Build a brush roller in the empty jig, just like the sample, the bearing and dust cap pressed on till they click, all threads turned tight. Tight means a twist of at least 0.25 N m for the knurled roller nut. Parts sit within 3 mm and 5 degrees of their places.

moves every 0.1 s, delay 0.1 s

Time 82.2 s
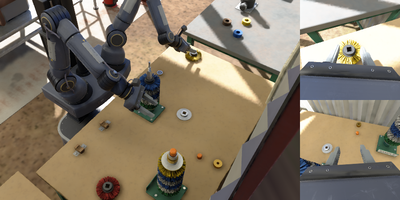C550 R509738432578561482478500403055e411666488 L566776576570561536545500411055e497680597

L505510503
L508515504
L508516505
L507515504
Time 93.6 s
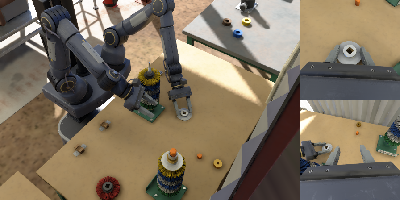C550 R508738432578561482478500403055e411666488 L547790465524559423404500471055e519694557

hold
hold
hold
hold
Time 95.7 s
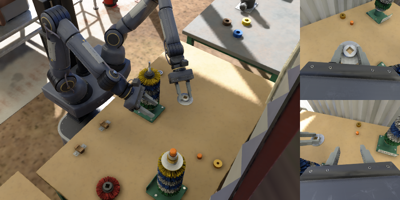C550 R509738432578561482478500403055e411666488 L545757466520559422403500475037e516690580

L487442500499504500500
L485444501499504499500
L482445502500504499500
L479446502500504500500
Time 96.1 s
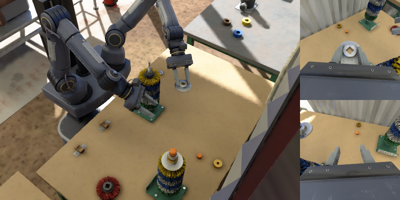C550 R509738432578561482478500403055e411666488 L540734467516559421402501480037e513689588

L476449503499504500500
L471450504499504500500e490494507
L466455505500504500500e493497507
L459460506500504500500e494497507
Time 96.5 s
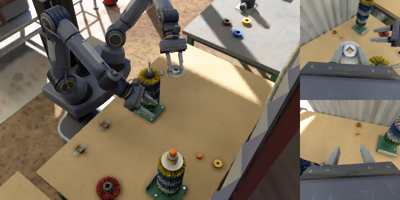C550 R508738432578561482478500403055e411666488 L530713468512559420401500486037e507685591

L455469507500504500500e494498508
L452479508500504500500e490495509
L453488508500504500500e490496509
L463496506e496500507
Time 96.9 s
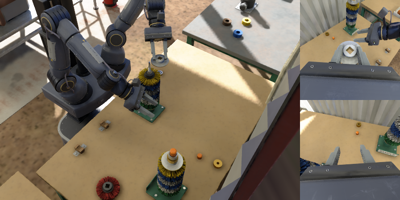C550 R509738432578561482478500403055e411666488 L512702471507559420400500491037e504683595

L475500505500502500500
L487500502
L495499501
hold
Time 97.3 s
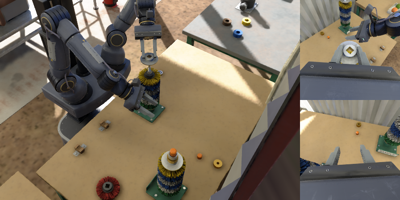C550 R508738432578561482478500403055e411666488 L503702473506559419400500493037e502683597

hold
L499507501
L500517501
L500528501
L500533501
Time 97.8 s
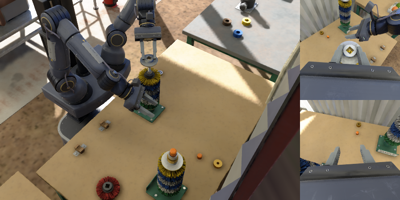C550 R508738432578561482478500403055e411666488 L503705473505559419400500494037e502684597

L499532501
L499527501
L499520500
L499513500500500500518
